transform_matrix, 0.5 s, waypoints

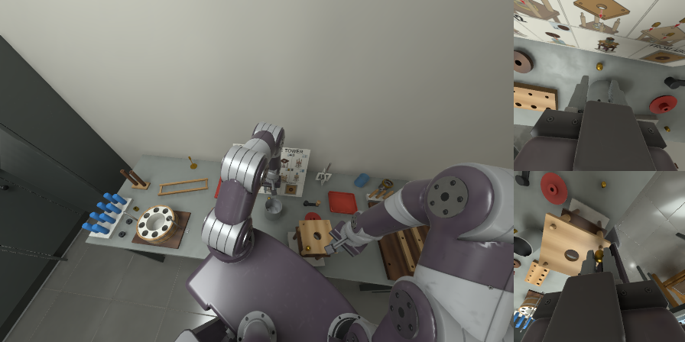R 298 -84 285, 0 0 -100, -22 -98 0, 17. L 417 289 110, 0 0 -100, 53 -85 0, 39. Base. Head 39 54. Camera -1 47 965, 45 36 -81, 63 -78 0
right matrix: 0.975 -0.221 -0.001 0.298 -0.221 -0.975 -0.001 -0.084 -0.001 0.002 -1.000 0.285; gripper: 0.017
left matrix: 0.846 0.533 -0.004 0.417 0.533 -0.846 -0.004 0.289 -0.005 0.001 -1.000 0.110; gripper: 0.039
base: 0.000 0.000 0.000
head: 0.676 0.951

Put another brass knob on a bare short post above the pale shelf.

right matrix: 0.974 -0.226 -0.002 0.298 -0.226 -0.974 -0.004 -0.087 -0.001 0.004 -1.000 0.267; gripper: 0.000
left matrix: 0.851 0.526 -0.003 0.418 0.526 -0.851 -0.003 0.289 -0.004 0.001 -1.000 0.110
head: 0.674 0.952
